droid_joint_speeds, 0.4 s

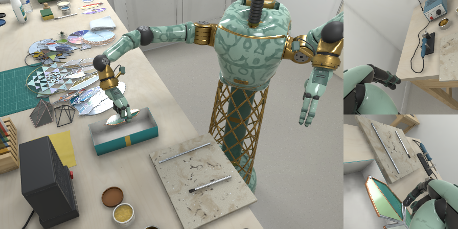R joints 104 60 70 52 -46 -71 -78, 466 -355 93, 11 -6 -99, 51 86 0, 29, tips 13 12 92, 13 68 92, 5 38 53. L joints 171 34 26 102 -55 -54 36, 416 202 267, 0 0 -100, -100 0 0, 81, tips 13 10 103, 18 -89 104, 3 -89 105. Torso joints 711. Camera 1049 79 791, -66 -27 -70, -36 93 -3

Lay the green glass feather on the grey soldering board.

[0.05, 0.00, -0.01, 0.00, -0.01, -0.03, 0.03, 0.83, 0.000, 0.000, 0.000, 0.000, 0.000, 0.000, 0.000, 0.000, 0.000, 0.00, 0.00, 0.00, 0.00, 0.00, 0.00, 0.00, 0.00, 0.000, 0.000, 0.000, 0.000, 0.000, 0.000, 0.000, 0.000, 0.000, 0.000]
